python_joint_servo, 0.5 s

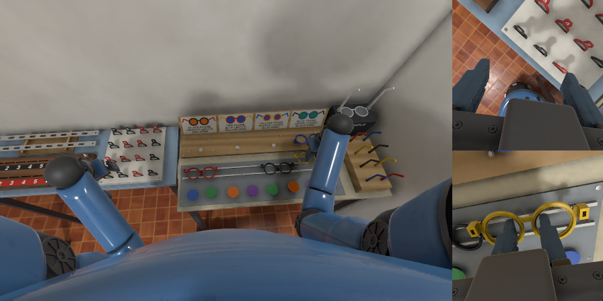R joints 24 8 102 0 -109 -25, 442 -381 52, 0 -1 -100, 1 -100 1, 31. L joints 33 -8 136 0 -106 0, 368 400 156, 32 20 -93, 53 -85 0, 94. Torso joints 700. Base. Camera 93 -3 801, 47 -3 -88, -6 -100 0
right.servo_j([0.426, 0.137, 1.775, -0.003, -1.907, -0.436])
right.gripper.move(0.031)
left.servo_j([0.567, -0.140, 2.382, 0.003, -1.854, -0.009])
left.gripper.move(0.094)
torso.move(0.700)
base.move(0.000, 0.000, 0.000)

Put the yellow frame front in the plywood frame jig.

right.servo_j([0.175, 0.248, 1.627, 0.000, -1.872, -0.183])
right.gripper.move(0.027)
